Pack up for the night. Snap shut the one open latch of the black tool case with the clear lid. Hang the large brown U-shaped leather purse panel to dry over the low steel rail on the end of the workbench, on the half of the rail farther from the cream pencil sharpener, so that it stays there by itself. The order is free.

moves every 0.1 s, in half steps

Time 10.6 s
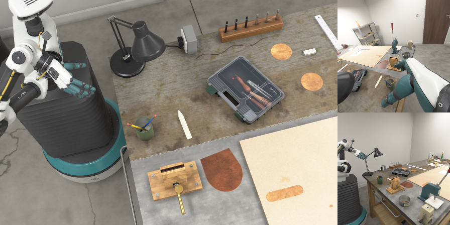C562 R400815449571565526535498406096t515488623i521606624m504606625r487607622l472604602e312826412

R502496504
Rm500498500
Ri498500500m500481499r500489501l500498501
R500498504i496500500m500456485r500458494l502476507
Ri495500500m502446462r502437467l506446496
Rm502461457r503451448l507440468
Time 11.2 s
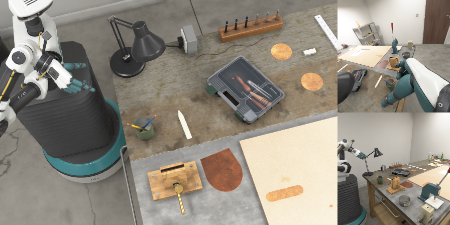C562 R400815449571565526535498406075t515488623i517605624m505552598r489549601l476560605e312826412

Ri498500500m502484470l505463455
Rl501490466
Rm500499494
Rt500501500i500499500m500500496r500501495l500501494
R509486509506496499500t500512501i500489501
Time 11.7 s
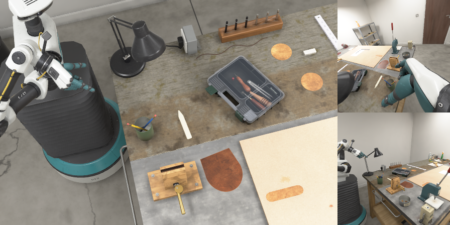C562 R400815449571565526535499406069t515489623i515604624m506544575r490540568l478538561e312826412

R522472515519488497500t500515501i500487501
R542452523537478493500t500514501i500485501
R560434526553470492500t500513500i500486500
R571422525561466491500t500513500i500487500
R576420522565464490500t500508500i500494500m500500499
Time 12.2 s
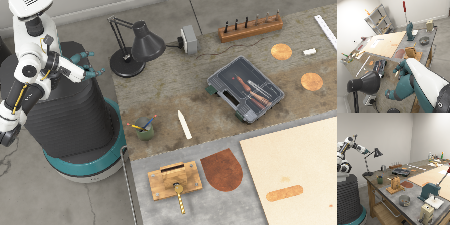C562 R413799456564542564556532424035t515512624i515580625m506544575r490540566l479539560e325826407

R577422515567466489500t501521497i501481497m500500497r500500497l501501498
R580424509568468490500t500503500i500498500m500499500r499500500l500501500
R587430500569470489500t501512498i501487498m500500499r500500499l500500499
R592438493570472487500t499493501i499507501m500500502r500500501l500500501
R595446487569474485500m500500501
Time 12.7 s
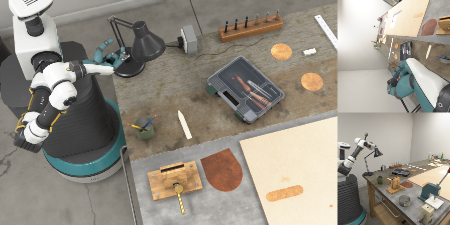C562 R434780456543487589576559472021t515521624i516572625m506543574r490540565l479539559e348833402

R599454480571478484500r500500501
R600464475573484483500
R595476473573490483500i500501500
R583484468571496484500
R567492468565500485500
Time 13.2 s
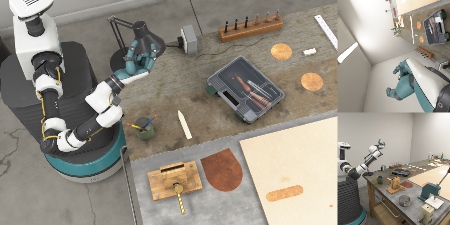C562 R458772447528431567584551517029t515516624i515577625m506543574r490540566l479539560e367847402

R555494468560504488500
R543500465554506495500
R533504464550508500500
R526502465546508500500e526542511
R528508464545508503500e515530507
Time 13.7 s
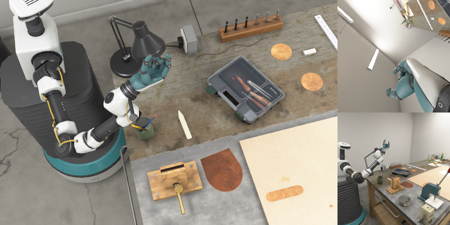C562 R469772436529408527587537532029t515516624i515577625m506543574r490540566l479539560e376861404

R527516462546508509500
R526518461547506511500
R525522459549506514500e514526508
R527528458553506521500e524534514
R533540459555504529500
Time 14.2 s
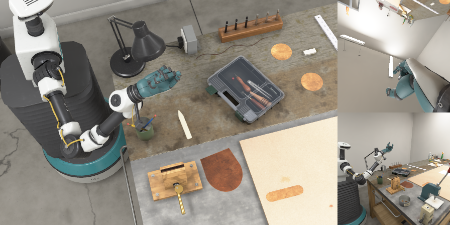C562 R476779424541409488585533541029t515516624i515577625m506543574r490540566l479539560e380868406

R535540465558500535500
R533540468560496543500
R527528474559490545500
R519514476557484546500
R515502485554478548500
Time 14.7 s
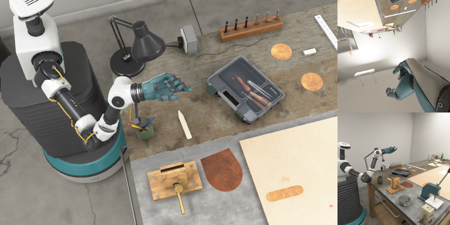C562 R486790414570446453569535564029t515516624i515577625m506543574r490540566l479539560e396873417

R512498493552470549500
R516506512545464548500
R523520529540462549500
R530540547531462549500
R537558559524466548500
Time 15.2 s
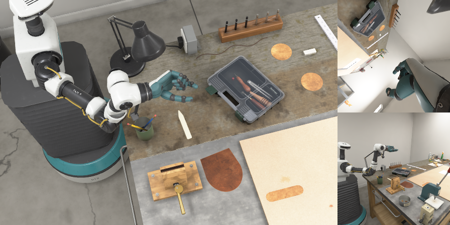C562 R494799420596505472525527593029t515516624i515577625m506543574r490540566l479539560e412857432

R538572561517472543500
R537576559512476539500
R533580557510480535500
R530582554509482534500
R527588554507484533500
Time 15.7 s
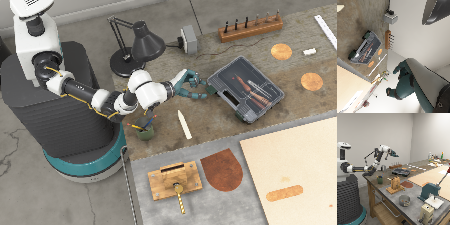C562 R503822436592539494498521598029t515516624i515577625m506543574r490540566l479539560e418855441

R525588555504486532500
R520590553504488532500
R517590552504488532500
R513592550503488530500
R511594549502488529500
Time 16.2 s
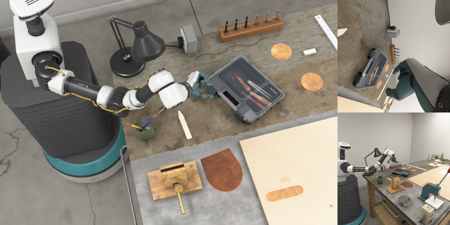C562 R508848450577563505482515597029t515516624i515577625m506543574r490540566l479539560e422859449

R508596548504490528500
R504596548504492528500
R503596546502492529500
R502596545500492525500
R503586539501494518500
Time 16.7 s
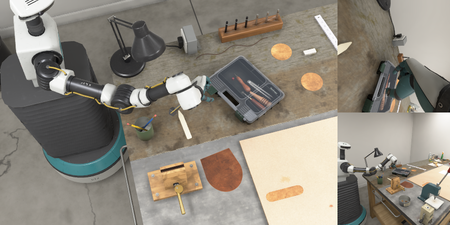C562 R510874462560579512471508595029t515516624i515577625m506543574r490540566l479539560e424866456

R504570532500498513500
R501534518
R497508506
R494496501500500500500
hold
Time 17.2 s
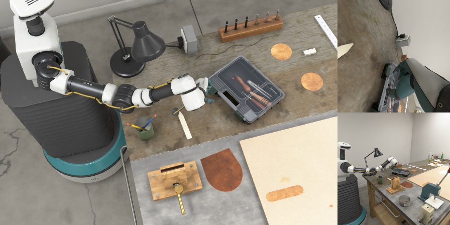C562 R510882464556582512471506595029t515516624i515577625m506543574r490540566l479539560e424870458

hold
hold
R496494502
R495492503
R493492504
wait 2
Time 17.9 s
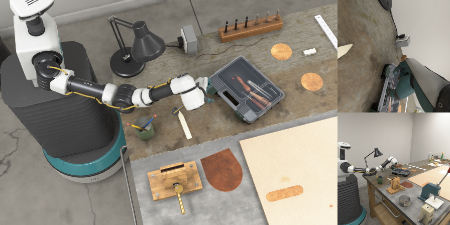C562 R510881465556582512471506595029t515516624i515577625m506543574r490540566l479539560e424870458

R502504508
R510514518
R515526528
R518534533
R512538526
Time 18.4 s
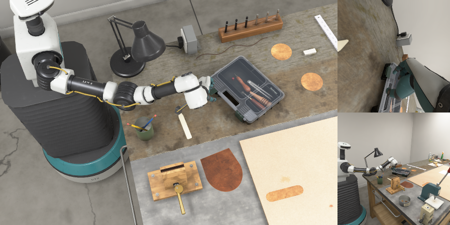C562 R514887469556582512470506595029t515516624i515577625m506543574r490540566l479539560e425870462

R503534514
R495530503
R493526499
R496526500
R501526506
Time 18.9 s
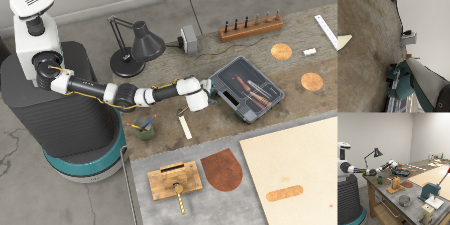C562 R514895470556582512471506595029t515516624i515577625m506543574r490540566l479539560e424875462

R504522511
R507518512
R505510509
R504504507
hold
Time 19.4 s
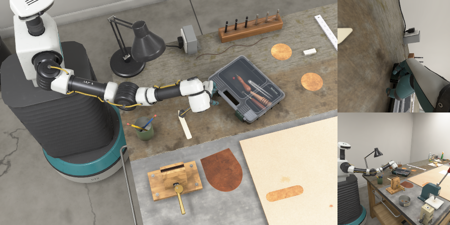C562 R516900472556582512471506595029t515516624i515577625m506543574r490540566l479539560e425874464

Ri499501500
hold
hold
R487478484496512502500i500501501
R480464468493526504500
R489464463490540508500
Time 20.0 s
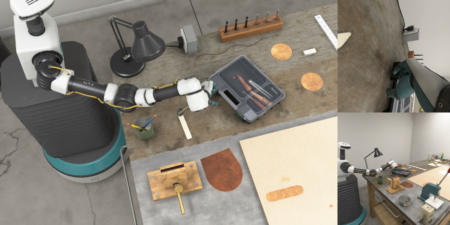C562 R515897469555583505479508597030t515516624i515578626m506543574r490540566l479539560e424878462

R506474469489550508500i500499500
R517480477488554507500
R518482479489556506500
R518482474489556504500
R515484469488556502500
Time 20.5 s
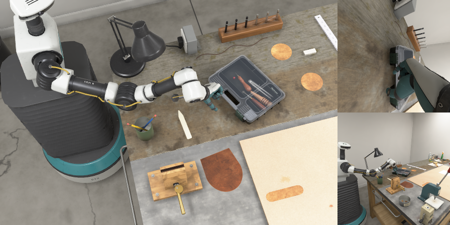C562 R519893460544585473525517595029t515516624i515578626m506543574r490540566l479539560e425878467

R511486466488556500500
R506486460488556500500
R499484457487556498500
R495486453486556496500
R490490448486556496500
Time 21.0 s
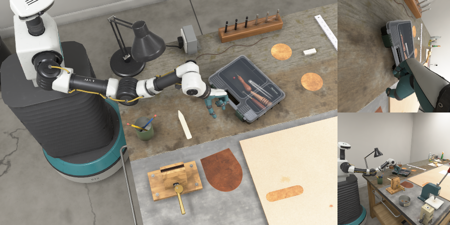C562 R520890449527582449564525573029t515516624i515578626m506543574r490540566l479539560e425878472

R486490441486556496500
R482488437487554493500
R478490435486554492500
R474492432483554489500
R472492429482554487500
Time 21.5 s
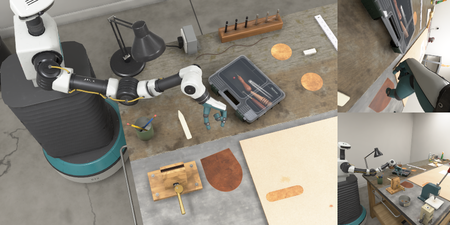C562 R515888431498573432593526525029t515516624i515578626m506543574r490540566l479539560e425879472

R472494424481554486500
R475496420481550486500
R482506421484540488500
R492514427488528491500
R497510456493516495500
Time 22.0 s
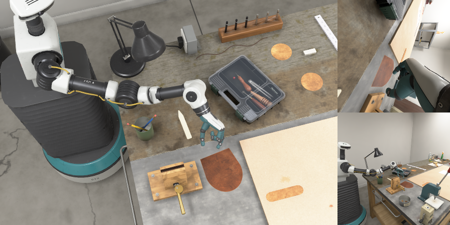C562 R510890410478565427598515484029t515516624i515578626m506543574r490540566l479539560e425877467

hold
R497496504497500499500
R496496505
hold
hold
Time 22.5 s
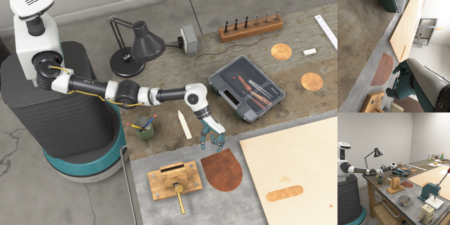C562 R510890408477563426597514481029t515516624i515578626m506543574r490540566l479539560e425877467

R494506494502504499500
R492516486506508499500
R490528478510512497500
R487536473510514497500
R489538476508512498500
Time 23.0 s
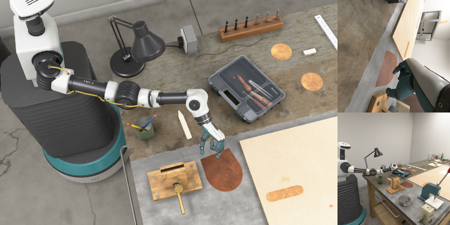C562 R509895405473567431596514476029t515516624i515578626m506543574r490540566l479539560e425874465

R491534484505508497500
R493526495504504498500
R494516501
hold
R495500503
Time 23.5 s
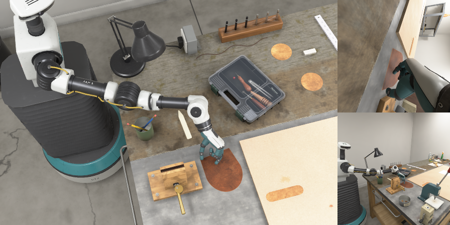C562 R508903402470570435595514471029t515516624i515578626m506543574r490540566l479539560e425874464

hold
hold
hold
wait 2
R492494502
hold
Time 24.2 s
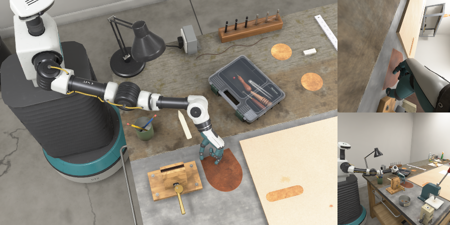C562 R508904402470570435595514471029t515516624i515578626m506543574r490540566l479539560e425875464

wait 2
R495496503
R495498503
R495500503
R495502503
Ri500500499
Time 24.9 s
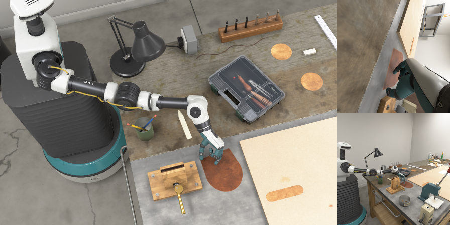C562 R508904402470570435595514471029t515516624i514577626m506543574r490540566l479539560e425875464

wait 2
Ri501500500
hold
Ri502500501
hold
R495500503
R493502508
R491502516501502502500
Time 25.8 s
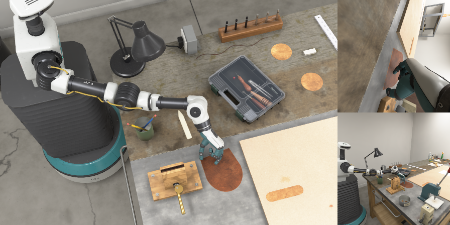C562 R508904402470570435595513471030t515516624i515578626m506543574r490540566l479539560e425876464

R488502525501504502500
R485502531501506502500i502499500
R484502534
R484502534501504502500i502498500
R485502535503506501500
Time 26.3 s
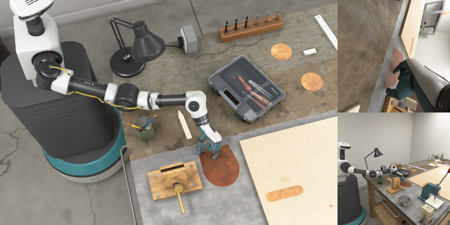C562 R505904409468570436594513467030t515516624i515579625m506543574r490540566l479539560e423882466

R485502535503506501500
R484502534501506502500i502497500
R484502534502506504500
R485502535502506504500
R487502534501506502500i502497500
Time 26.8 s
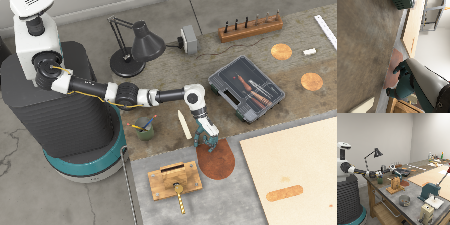C562 R502904417464570438592513462030t515516624i515578625m506543574r490540566l479539560e423886470

R488502527501504502500
R489502522
R493502513501502502500
R494502506
hold
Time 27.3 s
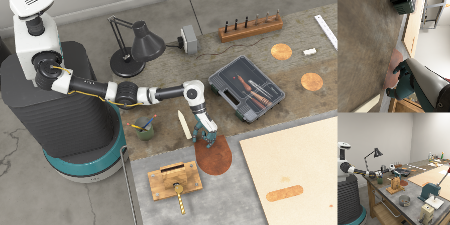C562 R501904421463570439591513460029t515516624i515578625m506543574r490540566l479539560e422887472

hold
R496490502
R496482502
R499466494
R500458487i499501500
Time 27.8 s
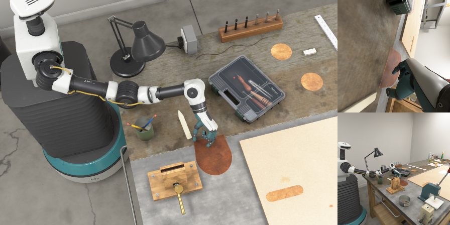C562 R501900420462570439591514460028t515516624i517576625m506543574r490540566l479539560e423886472

R501460481
R500472484
R499482489i499501500
hold
hold
hold
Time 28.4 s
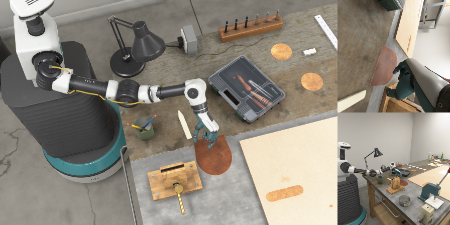C562 R502896417462570439591514460029t515516624i515577625m506543574r490540566l479539560e425881470

hold
hold
R498496501
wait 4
Rt501497501i500504501
Rt500488501i499514501
Rt500479500i500522499
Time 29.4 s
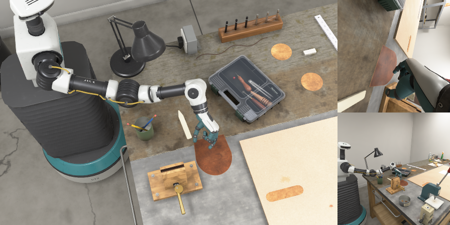C562 R502896417462570439591514460037t515512625i515584627m506543574r490540566l479539560e425880470

Rt500477498i500522497
Rt500484497i501514497
hold
hold
hold
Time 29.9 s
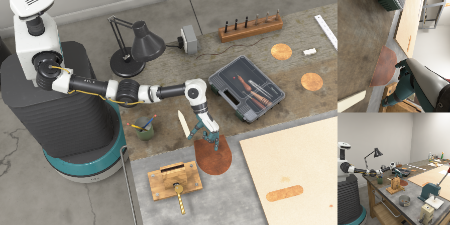C562 R502896417462570439591514460071t515489623i515606623m506543574r490540566l479539560e425880470

hold
R498502496502502495500t500504501i500496501
R500510488501506490500t501516501i500482498
R501518477502512483500t501518497i500482497
R503522471503514480500t500515493i500484489
R500522475503512480500t501513484i501488485
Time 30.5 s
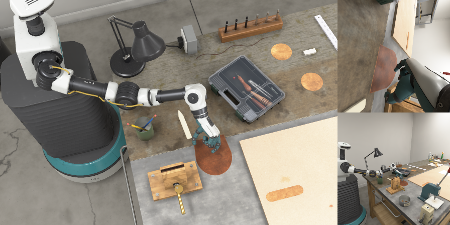C562 R503900413466575443589505454042t515507620i515585619m506543574r490540566l479539560e424882468

R499516482501508486500t500508488i500496493
R498506492t500504492i501497495
R497498499501502497500t499502499i500499499
Rt500508499i501492497m500500498r500500498l500500498
Rt500503499i500498499m500501500r500500499l501500500
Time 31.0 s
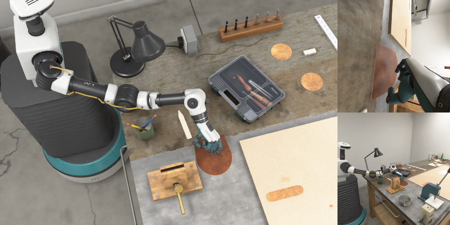C562 R504903410469578445587500450027t516517609i516576609m506543574r490540566l479539559e423883466

Rt501509496i501492496m500500498r500500498l500500498
R496498502t500497499i499504500m500500501r500500501l500500501
R496504502
R496510502t500494501
R496514502
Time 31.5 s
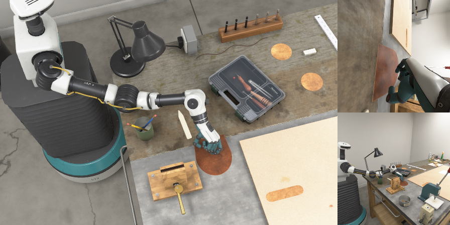C562 R504904410469578445587500450028t516518607i516577608m506543574r490540566l478539559e423884466

R496516502
R496512502
R496506502
hold
hold
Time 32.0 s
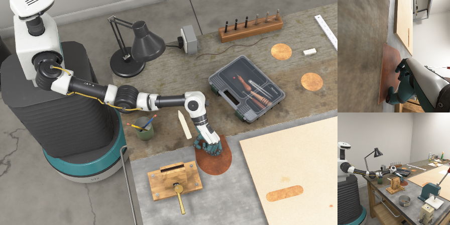C562 R504908410469578445587500450029t516517607i516577608m506544574r490540566l478539559e422885466

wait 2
R496500502
R496502502
R495504503
R496506500
hold
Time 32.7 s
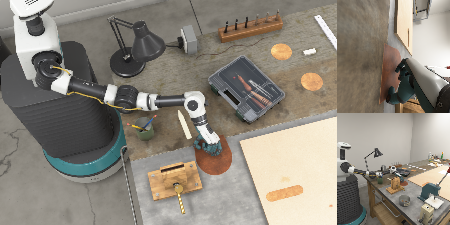C562 R504908410469578445587500450029t515517607i516578608m506544574r490540566l478539559e422886466

hold
Ri500499500
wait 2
Rt502506500i501495500
hold
Ri501495500
R495504503i501495500
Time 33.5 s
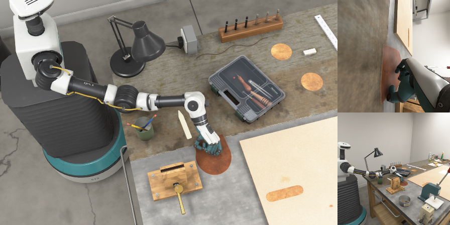C562 R504908410469578445587500450023t515521607i516575608m506544574r490540566l478539559e422885466

hold
Rt501500500i501495500
Rt501497500i501495500
R496506502
Ri501495500
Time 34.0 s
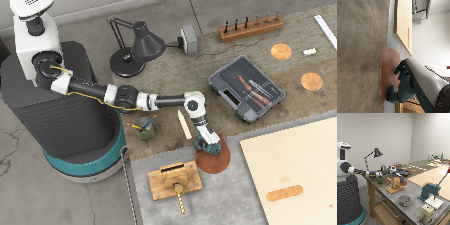C562 R504908410469578445587499450021t516520606i517569607m506544574r490540566l478539559e422886466

hold
Ri500495500
R495504503
Ri500496501
R495506503i500496501
Ri500496500
Ri500499500
Rt501510498i502492497m500500499r500500499l501500499
Rt502519495i503484492m500500497r500500497l501500497
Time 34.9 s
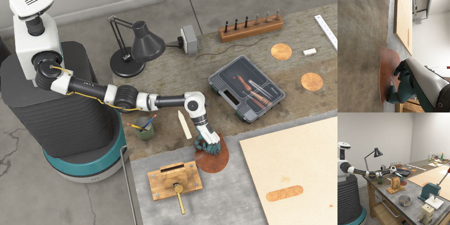C562 R504908410469578445587499450017t516521606i518563607m506543574r490540566l479539559e422886466

R495504503t503524491i504480488m500500497
Rt503520492i503484491m500500497r500500497l501500497
R496500502t503514495i502489496m500500497r500500497
Rt503514495i502488496m500500497l500500498
Rt503516493i502486494m500500497r500500497l500500498
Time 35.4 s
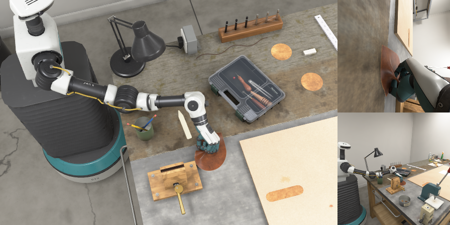C562 R504908410469578445587500450000t517536603i520551603m506543569r490540561l479539555e422886466

Rt503517490i503484491m500500497l500500498
Rt504519489i504482489m500500497r500501497l500501498
Rt504520488m500500497l500501498
R496496502500500500500i504481488m500501498
R496490500t504521487i504481487m500501498r499501499l500501499
